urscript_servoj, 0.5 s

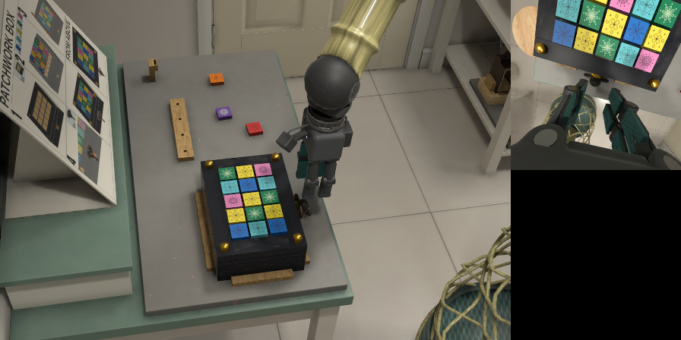R joints 143 4 46 109 -39 -51 46, 608 113 928, 3 1 -100, 32 -95 0, 39. Torso joints 487. Camera 612 1012 1916, 8 -67 -74, -99 -15 3
servoj([2.4898, 0.0729, 0.8087, 1.9081, -0.6866, -0.8837, 0.8021])
rq_move(166)
set_torso([0.487])

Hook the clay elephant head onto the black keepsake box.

servoj([2.5700, 0.1254, 0.8237, 1.8949, -0.6878, -0.9176, 0.7771])
rq_move(0)
